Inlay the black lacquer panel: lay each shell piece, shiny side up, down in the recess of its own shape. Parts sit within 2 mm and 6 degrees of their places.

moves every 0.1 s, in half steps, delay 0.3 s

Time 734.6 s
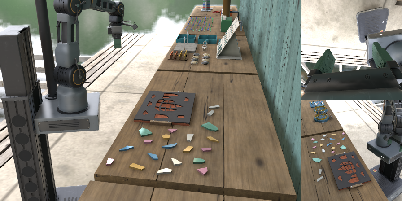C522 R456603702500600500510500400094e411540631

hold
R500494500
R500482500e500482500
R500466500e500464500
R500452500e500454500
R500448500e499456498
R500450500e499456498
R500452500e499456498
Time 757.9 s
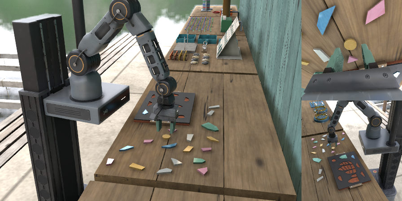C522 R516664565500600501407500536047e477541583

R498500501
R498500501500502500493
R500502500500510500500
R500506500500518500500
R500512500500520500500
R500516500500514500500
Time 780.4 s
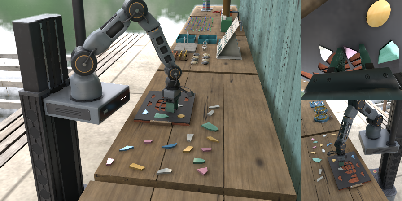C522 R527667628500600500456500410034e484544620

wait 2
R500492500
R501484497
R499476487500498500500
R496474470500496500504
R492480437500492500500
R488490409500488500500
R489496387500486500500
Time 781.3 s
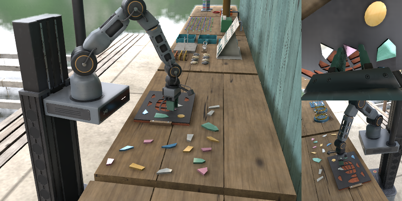C522 R527663626500600500457500410034e482541617

R487498379500484500500
R485500373500484500500
R485500373500484500500
R485500373500484500500
R485500373500484500500
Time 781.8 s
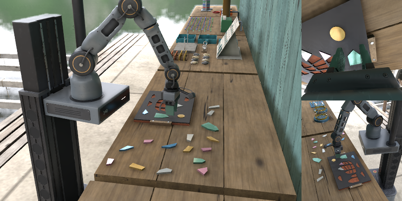C522 R523661600500600500468500405038e480539602

R485500373498484501500
R487500372497484499500
R487502372498484501500
R487502372500484500500
R487502372500484500500
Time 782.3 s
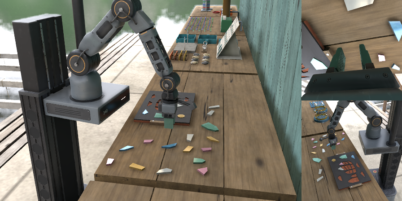C522 R519661567500600501482501402038e477541584

R487500372497484499500
R487500372497484499500
R488500374498484501500
R488502381500484500500
R488502392500486500500
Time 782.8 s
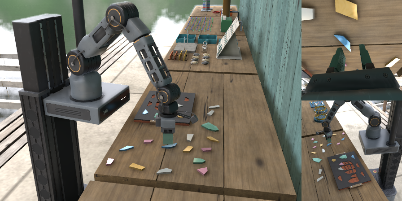C522 R515661534500600500496500400038e473547567

R491504412500488500500
R494508429498492501500
R496516455497494499500
R497520476
R499514491
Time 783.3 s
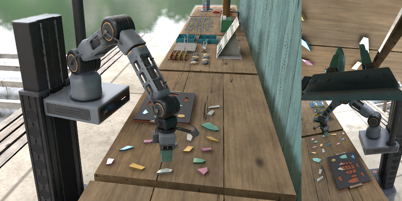C522 R512661507500600501509501400038e471558555

hold
R500500500500500500500
hold
R500502500500500500493
R500510500
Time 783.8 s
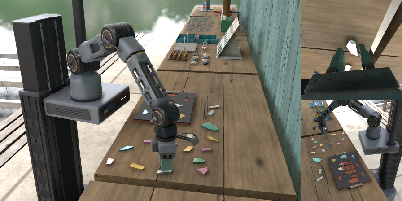C522 R511665502500600500510500401038e471561553

R500520500
R500522500
R500518500
R500512500
R500508500
R500504500
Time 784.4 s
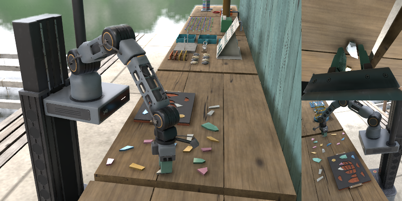C522 R511668502500600500510500401031e472563552

hold
R500500500500500500493
hold
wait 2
R500500500500500500493
hold
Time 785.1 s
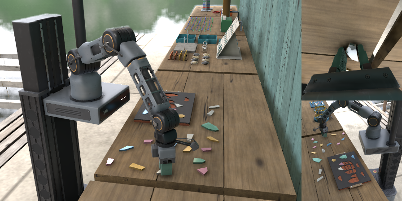C522 R511670502500600500510500401031e472564552

R500500500500500500493
hold
hold
R500478504
R503458512500504500500
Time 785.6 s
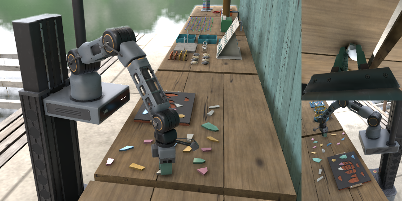C522 R511670502500600500510500401024e472564552

R509448541500514500500
R517456574500526500500
R523472603500536500500
R526490618501540502500
R527500624501542502500
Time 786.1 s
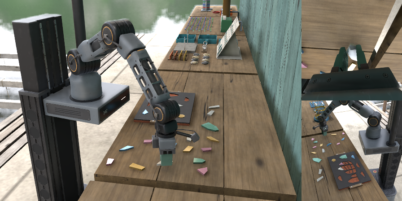C522 R513662507500600500504500400024e471558555

R528500626500544500500
R528500626500544500500
R528500626502544499500
R530500625502544499500
R530500625500542500500
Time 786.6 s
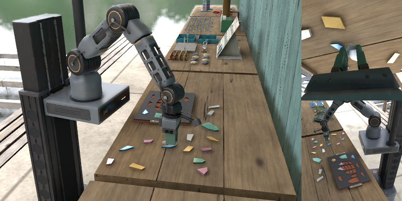C522 R521660542500600499463499407024e476545574

R530500625500542500500
R530500625502544499500
R527500624502544499500
R530500625502544499500
R530500625500544500500
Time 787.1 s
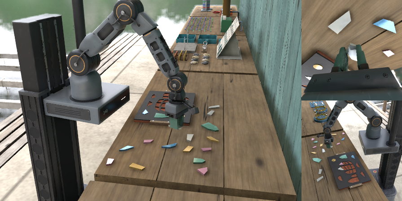C522 R528660574500600499431500428024e481542590

R530500625501544502500
R530500625503542501500
R531500627502542499500
R531500627500544500500
R531502627500544500500
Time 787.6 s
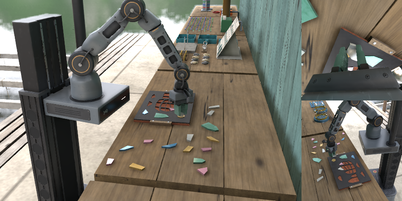C522 R536659607500600500408500460024e484543607

R531502624502544499500
R530500622502542499500
R527500617500540500500
R525502606500538500500
R521506588500532500500
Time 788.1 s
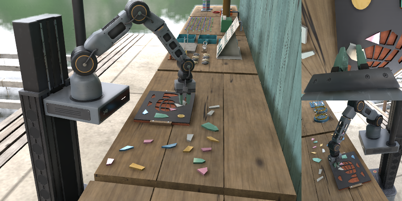C522 R544660639500600500400500498024e487549624

R517512569502524499500
R511520545502514499500
R506522522502508499500
R502514508
hold
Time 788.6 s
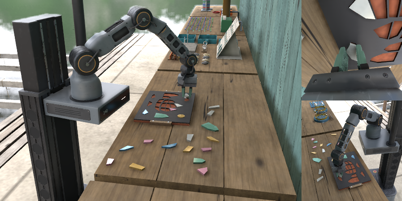C522 R548662661500600500403500523024e489558635

hold
R501500497
hold
hold
R500504500
R499510498
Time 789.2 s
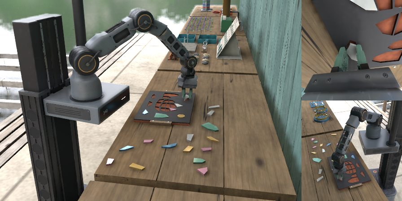C522 R549664661500600500403500525024e490559635

R499512498
R499510498
R500506500
R500504500
hold
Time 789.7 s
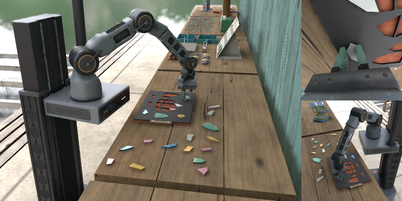C522 R549666661500600500403500524024e491560636

hold
hold
R500500500500500500510
R500500500500500500507
hold
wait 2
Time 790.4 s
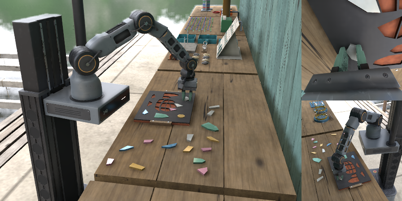C522 R549667661500600500403500524024e491561636

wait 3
R502492499
R503484498500498500500
R509476488500490500500
R517474473500480500535
R532480450500460500500
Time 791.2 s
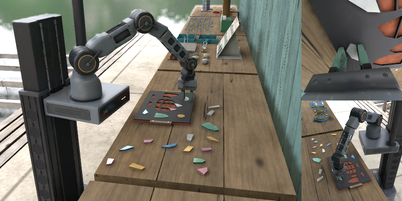C522 R549665661500600500403500524031e490560636

R549490427500442500500
R560498411500430500500
R566500405500426500500
R563500407500428500500
R558502415500432500500
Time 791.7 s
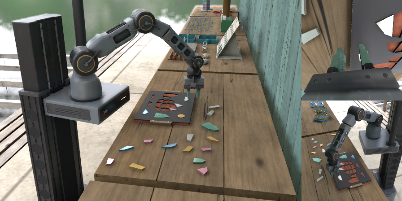C522 R557661649500600500400500491040e492559630

R548504428500442500500
R538508444500454500500
R526514463499470498500
R514520480499484498500
R505514492500492500500
